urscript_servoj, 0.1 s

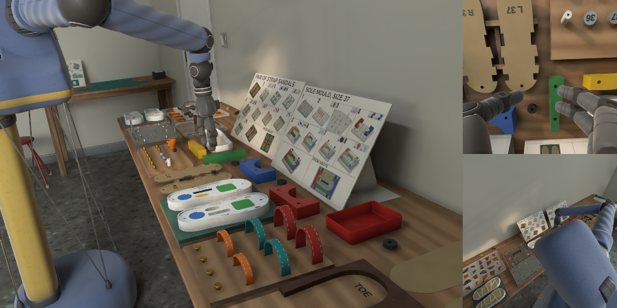R joints 92 85 -110 114 -73 -9 43, 524 -621 67, 2 -2 -100, 26 97 -1, 58, tips 0 -41 167, 15 40 168, -15 39 168. Torso joints 783. Base. Camera -34 -1858 474, 43 84 -32, 87 -48 -9
servoj([1.6027, 1.4865, -1.9220, 1.9903, -1.2703, -0.1539, 0.7445])
rq_move(158)
set_thumb([0.000, -0.041, 0.167])
set_index([0.015, 0.040, 0.168])
set_middle([-0.015, 0.039, 0.168])
set_torso([0.783])
set_base([0.000, 0.000, 0.0000])

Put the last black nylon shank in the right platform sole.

servoj([1.6132, 1.3945, -1.9496, 2.0036, -1.2489, -0.1603, 0.8323])
set_middle([-0.015, 0.040, 0.168])
set_torso([0.787])
set_base([0.000, 0.000, -0.0001])
